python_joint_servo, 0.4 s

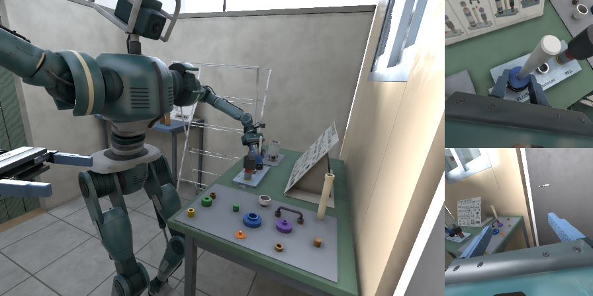R joints -2 125 -67 129 68 71 4, 320 -362 264, 82 57 -4, 57 -82 0, 110. L joints 109 121 -132 110 105 -39 -52, 313 480 70, 58 -30 -76, -45 -89 1, 37. Torso joints 405. Base. Camera 759 -516 458, -53 79 -31, 82 57 7
right.servo_j([-0.030, 2.185, -1.170, 2.256, 1.193, 1.244, 0.072])
right.gripper.move(0.110)
left.servo_j([1.902, 2.112, -2.303, 1.914, 1.833, -0.673, -0.908])
left.gripper.move(0.037)
torso.move(0.405)
base.move(0.000, 0.000, 0.000)

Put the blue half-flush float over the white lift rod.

right.servo_j([-0.030, 2.186, -1.171, 2.256, 1.192, 1.245, 0.073])
left.servo_j([1.898, 2.117, -2.295, 1.918, 1.832, -0.677, -0.908])
left.gripper.move(0.048)
